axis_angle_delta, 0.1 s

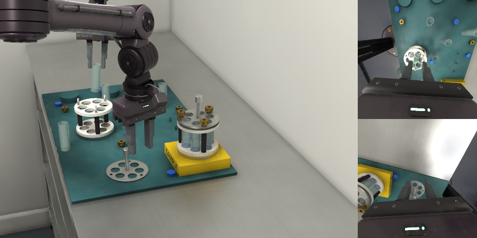R 450 -334 132, -1 0 -100, -94 -34 1, 35. L 427 24 203, -9 1 -100, 98 -15 -9, 25. Base. Camera 173 -1420 748, 29 85 -44, 95 -32 0

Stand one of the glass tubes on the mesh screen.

right position: 0.0 0.0 0.0
left position: 1.4 -2.4 -0.4; rotation: 0.03 0.35 0.94 6.4; gripper: 1.6
base: 0.0 0.0 0.0
